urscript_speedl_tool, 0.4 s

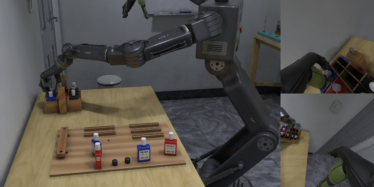R -23 226 1587, 0 100 0, -93 0 36, 96, tips 15 -12 123, 21 106 124, 4 106 125, -13 107 122, -28 104 102. L -405 527 1353, -4 100 -2, 99 3 -11, 18, tips 15 -30 124, 24 -62 125, 6 -63 125, -10 -42 58, -22 -41 52. Base. Camera 611, 0 37 93, 100 0 0

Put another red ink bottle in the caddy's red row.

speedl(in_tool([0.000, 0.000, 0.000, 0.00, 0.00, 0.00]), a=5) # right
rq_move(0) # right
set_thumb([0.000, 0.000, 0.000]) # right
set_index([0.000, 0.000, 0.000]) # right
set_middle([0.000, 0.000, 0.000]) # right
set_ring([0.000, 0.000, 0.000]) # right
set_little([0.000, 0.000, 0.000]) # right
speedl(in_tool([-0.007, 0.004, -0.127, 0.00, 0.00, 0.04]), a=5) # left
rq_move(202) # left
set_thumb([0.000, 0.000, 0.000]) # left
set_index([0.000, 0.000, 0.000]) # left
set_middle([0.000, 0.000, 0.000]) # left
set_ring([0.000, 0.003, 0.009]) # left
set_little([0.001, 0.002, 0.009]) # left
set_base([0.000, 0.000, 0.000])
